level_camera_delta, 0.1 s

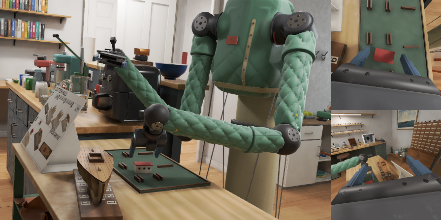R -230 71 1613, -2 7 -100, -99 -15 1, 110. L -44 385 1379, -17 79 59, 96 0 29, 86. Base. Camera 466, 1 15 99, 100 -9 0

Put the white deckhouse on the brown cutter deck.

R500500500500500500500 L500525500500500501500 B500500500
